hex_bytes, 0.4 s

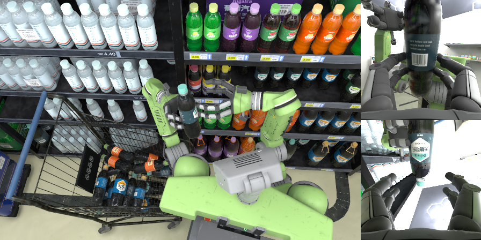R 39 893 552, -96 18 21, -25 -26 -93, 101, tips 19 -59 147, 18 59 147, -18 59 146, -18 -59 147. L -23 1005 541, 60 -34 -73, -79 -8 -61, 56, tips 18 37 146, 18 -35 146, -18 -36 146, -18 37 146. Base. Camera 2432, -5 88 47, 100 5 0

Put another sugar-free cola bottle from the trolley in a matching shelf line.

80480E96A87F83B81562180189480180075A80180075E8018008978018007FD803800800800AB9800800800800800800800800800800800800800800800
